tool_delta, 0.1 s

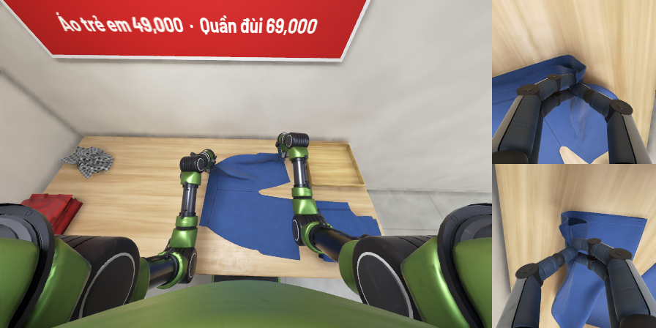R 192 744 541, 0 99 11, 31 11 -94, 0, tips 0 -6 141, 12 7 143, -12 6 144. L -183 753 465, 0 97 25, 40 -23 89, 0, tips 0 6 141, 12 -7 144, -12 -6 144. Base. Head 0 57. Camera 1649, 0 84 54, 100 0 0

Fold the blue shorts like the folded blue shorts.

R497514458509503498500t500520488i500484492m500483492 L499499497498501500500t500480488i500518491m500516492 B500500500
